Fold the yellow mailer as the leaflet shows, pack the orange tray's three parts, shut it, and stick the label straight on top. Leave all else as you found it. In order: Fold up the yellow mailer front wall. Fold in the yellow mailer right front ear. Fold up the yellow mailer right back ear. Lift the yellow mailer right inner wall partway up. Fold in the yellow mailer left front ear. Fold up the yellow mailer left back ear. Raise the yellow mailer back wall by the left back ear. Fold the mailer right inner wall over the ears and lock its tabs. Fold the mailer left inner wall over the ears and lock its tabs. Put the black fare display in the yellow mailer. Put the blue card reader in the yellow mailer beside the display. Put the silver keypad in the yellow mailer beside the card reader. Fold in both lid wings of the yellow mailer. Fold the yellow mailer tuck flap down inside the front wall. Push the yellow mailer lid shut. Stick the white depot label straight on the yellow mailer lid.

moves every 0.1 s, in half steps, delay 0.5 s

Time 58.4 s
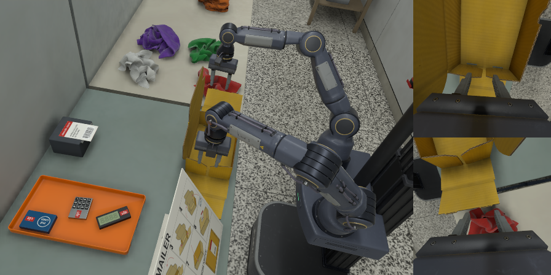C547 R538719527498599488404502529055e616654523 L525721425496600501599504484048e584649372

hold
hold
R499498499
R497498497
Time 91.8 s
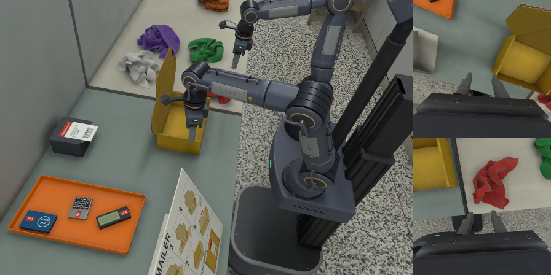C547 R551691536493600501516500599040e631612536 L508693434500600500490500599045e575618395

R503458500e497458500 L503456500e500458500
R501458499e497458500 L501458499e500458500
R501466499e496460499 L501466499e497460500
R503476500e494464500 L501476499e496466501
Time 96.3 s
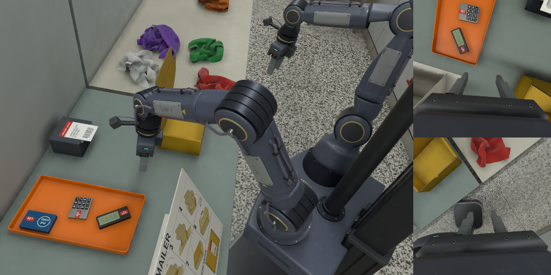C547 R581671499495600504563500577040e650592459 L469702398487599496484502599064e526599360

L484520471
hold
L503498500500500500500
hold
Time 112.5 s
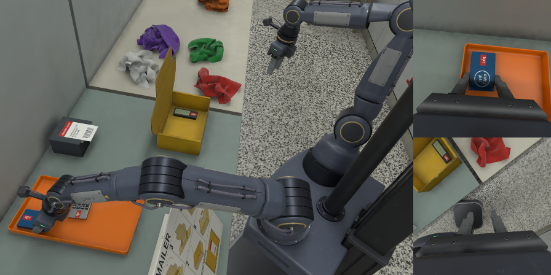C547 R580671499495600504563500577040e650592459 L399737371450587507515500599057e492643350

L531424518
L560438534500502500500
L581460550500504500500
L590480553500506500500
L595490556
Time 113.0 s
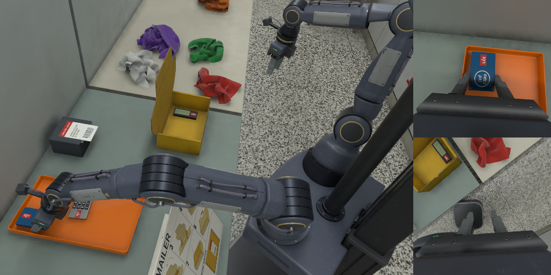C547 R580671499495600504563500577040e650592459 L399730371450587507515500599057e494638349

L597490557500504500500
L598488558500504500500
L597488557501506499500
L595490556
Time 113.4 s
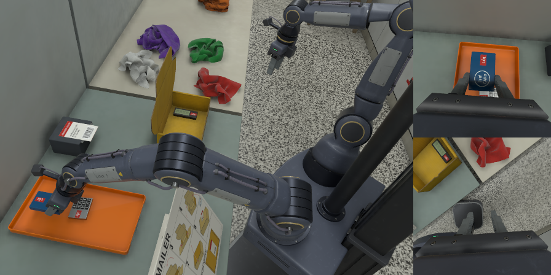C547 R581671499495600504563500577040e650592459 L415721381450586509518500598057e502622353

L595490556499504499500
L597490557500506500500
L597490557500506500500
L595490556500504500500
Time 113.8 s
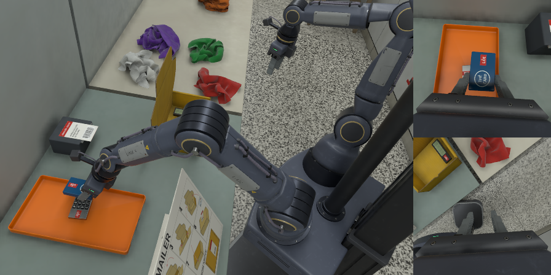C547 R581671499495600504563500577040e650592459 L435719393451586511521500598057e512610363

L598488558500504500500
L595488558500506500500
L596490560500506500500e577486548
L597490557500504500500
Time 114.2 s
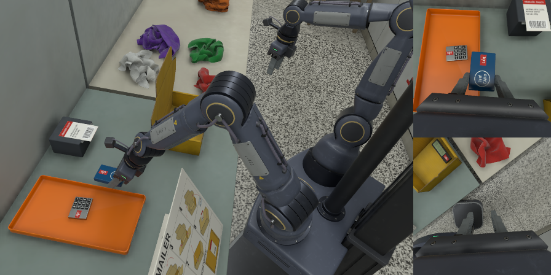C547 R581671499495600504563500577040e650592459 L456717405451586512524500597057e525603377

L595490556500504500500
L589490561500504500500
L582492568
L571494579
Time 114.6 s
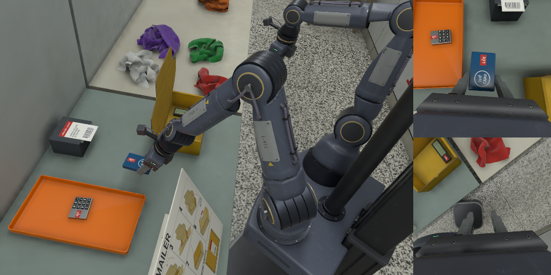C547 R581671499495600504563500577040e650592459 L476715418452586514528500596057e543598390

L560494592500498500500
L538494597500496500500
L521496602501494499500
L508496606501490499500
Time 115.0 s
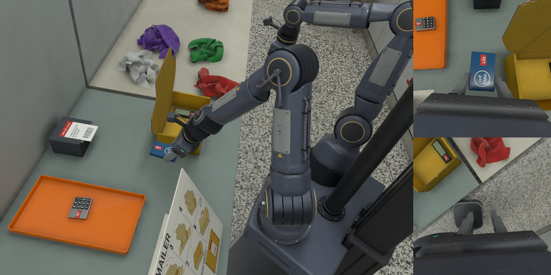C547 R581671499495600504563500577040e650592459 L497713433452586515530500596057e559597397

L501496608501490499500
L495498607501490501500
L494498603501490501500e481552555
L497498586501492501500e482546545
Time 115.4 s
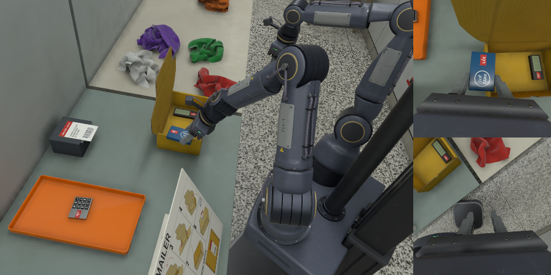C547 R581671499494600504563500577040e650592459 L504712452451586513526500596057e563601405

L496496562503494500500e488538534
L498496532
L498496510
hold
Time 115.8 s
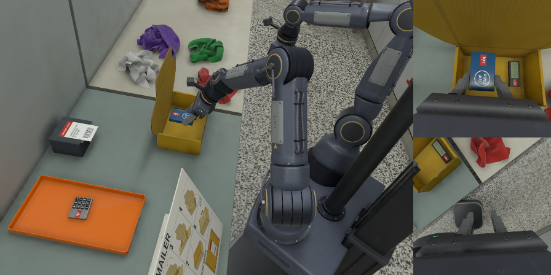C547 R581671499494600504563500577040e650592459 L504712476451587509518501598057e560611417

hold
hold
hold
L499498496
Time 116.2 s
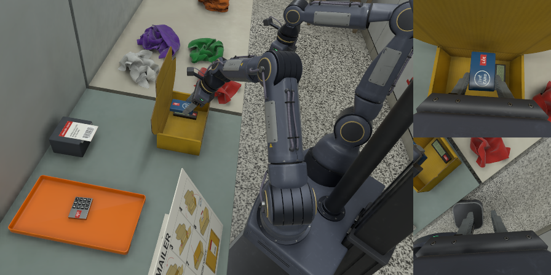C547 R581671499494600504563500577040e650592459 L504712485451587508516500599057e559616421

L497498494
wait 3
L500536497
L500574497
L499594496
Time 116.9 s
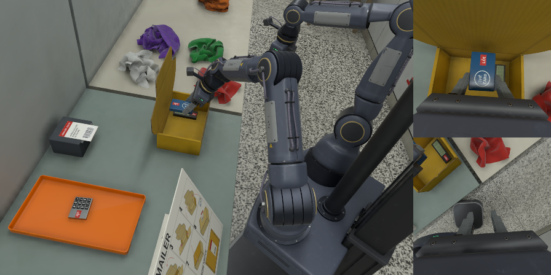C547 R581671499494600504563500577040e650592459 L503712484451587508516500599057e559616421

L500586497
L501572496500500500500
L500550497
L500524497
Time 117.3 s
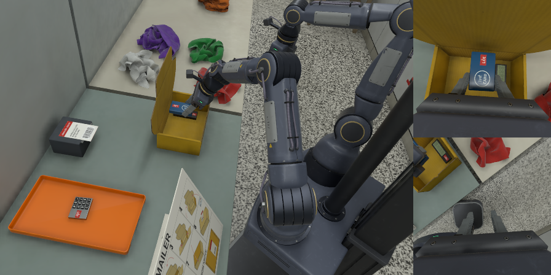C547 R581671499494600504563500577040e650592459 L503720484451587508515500599057e559620424

L500506497
hold
hold
L500498497500500500515
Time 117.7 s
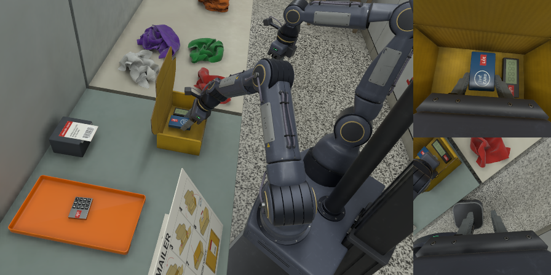C547 R581671499494600504563500577040e650592459 L503736484450587508516500599057e559630431

hold
hold
hold
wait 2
L500480497
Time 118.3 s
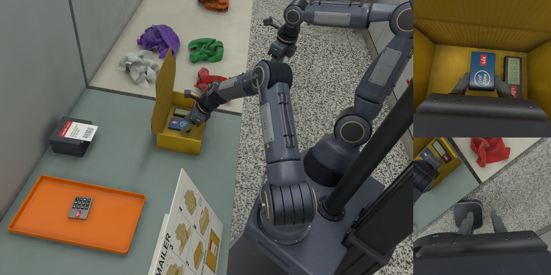C547 R581671499494600504563500577040e650592459 L503737484451587508516500599057e559631431

L500444497
L501412496
L500396494
L496410473500500497500
L491442436499500496500
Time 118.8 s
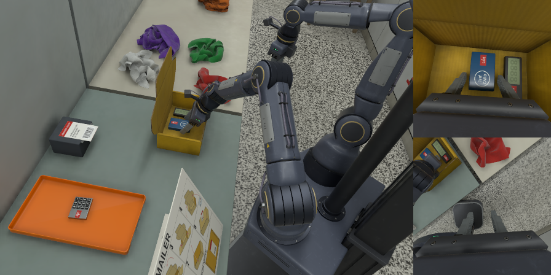C547 R581671499494600504563500577040e650592459 L503737484451587508516500599072e559630431

L486470405499502493500
L484488394499502490500
L482496389499502490500
L485500389497502491500
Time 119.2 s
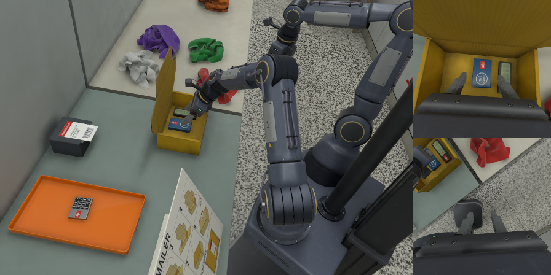C547 R581671499494600504563500577040e650592459 L503718483451587508516500599072e559617421

L484500391497502491500
L481498391497500491500
L475498393497500491500
L465500395499500490500
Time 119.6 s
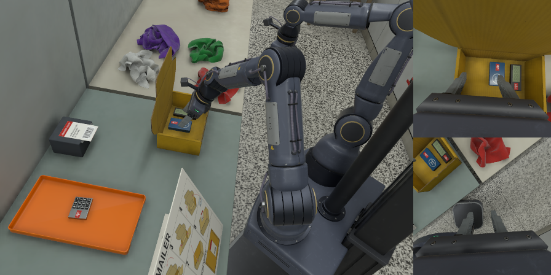C547 R581671499494600504563500577040e650592459 L500712463456590508517500599072e554605408

L451504400499498490500
L439504411499496490500
L427504421497496491500
L418506432497496491500
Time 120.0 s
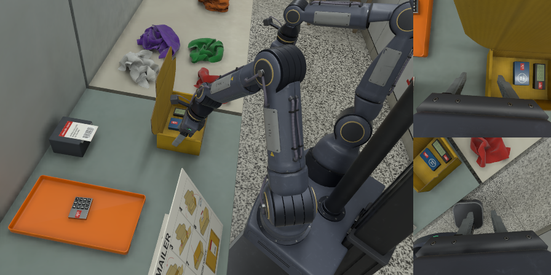C547 R581671499494600504563500577040e650592459 L496712440462592507518500598072e548598393

L413508439497494491500
L409506440500494492500
L408506442500494492500
L411506442499494493500
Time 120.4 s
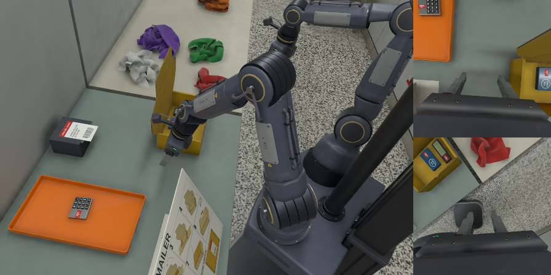C547 R581671499494600504563500577040e650592459 L484713420469595506517499599072e536597379

L411508442499494493500
L409508443499494493500
L409506443499494493500
L411506442499494493500
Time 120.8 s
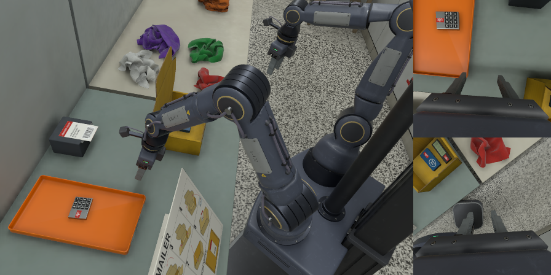C547 R581671499494600504563500577040e650592459 L463715405476597504512499599072e523603372

L419506448500496494500
L436504459500496494500
L458502474
L482500487
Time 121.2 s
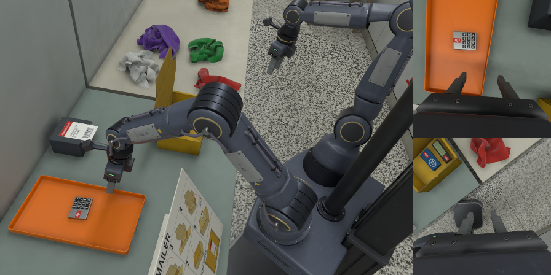C547 R581671499494600504563500577040e650592459 L445717395481598502508500600072e511612368

hold
hold
hold
hold
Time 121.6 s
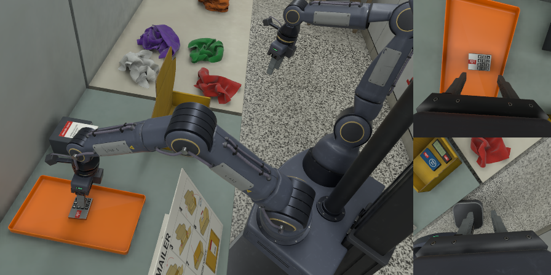C547 R580671499495600504563500577040e650592459 L429718385486599501505500600072e503622365

hold
L503498503
hold
hold
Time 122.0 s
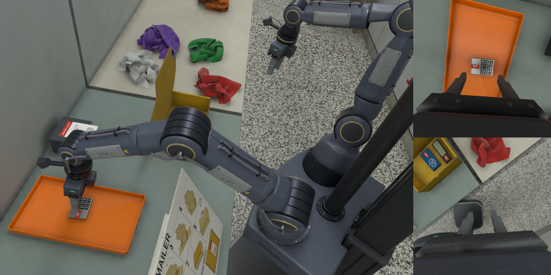C547 R581671499495600504563500577040e650592459 L428718384486599501505500600072e502622365

hold
L500514500500500500524
L497530500
L496540501
L496542501
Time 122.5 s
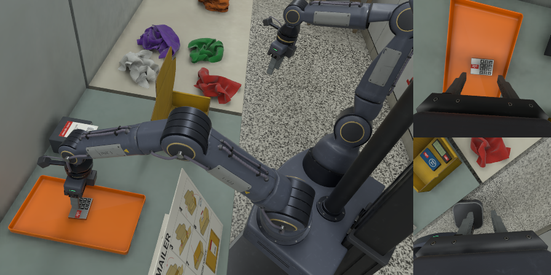C547 R581671499495600504563500577040e650592459 L428718384486599501505500600072e503622365

L496542501
L496542501
L494546503
L494550500
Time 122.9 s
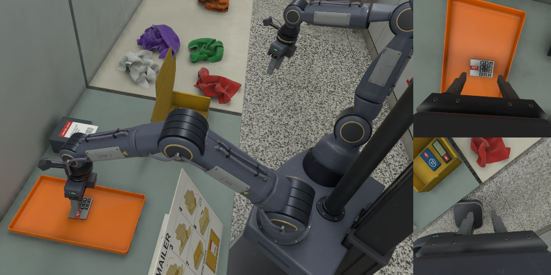C547 R580671499495600504563500577040e650592459 L427724384486599501505500600085e500626366

L497532500
L500510500
hold
hold
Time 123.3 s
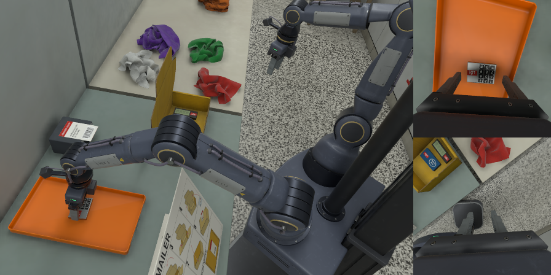C547 R581671499495600504563500577040e650592459 L425735385486599501505500600096e497632368

L503498500500500500460
hold
hold
hold
hold
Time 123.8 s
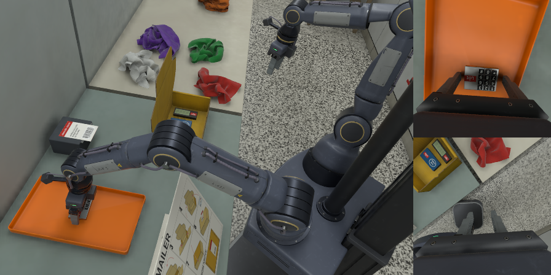C547 R581671499495600504563500577040e650592459 L425738385486599501505500600096e495635368

hold
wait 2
L501492499
L501460499
L507428502500502500500
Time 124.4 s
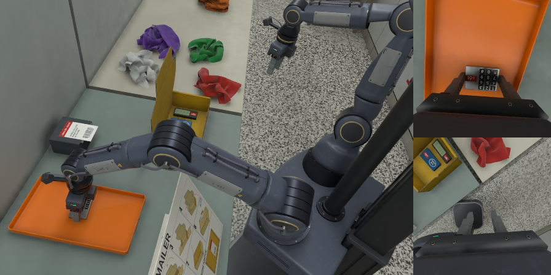C547 R581671499495600504563500577040e650592459 L425738385486599501505500600074e495635368

L531418518500510500500
L560434531500520500500e540434489
L581458544500528500500
L591474551500530500500
L597482554500532500500
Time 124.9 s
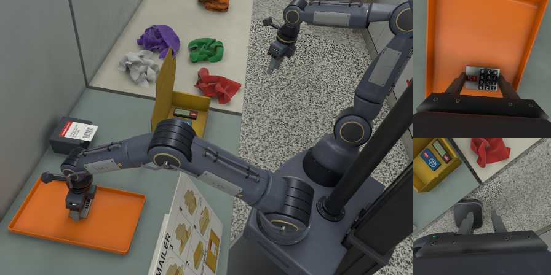C547 R580671499495600504563500577040e650592459 L425733385486599501505500600074e498630367

L599482554500534500500
L597482551500532500500
L598482553500532500500
L597484551499532499500
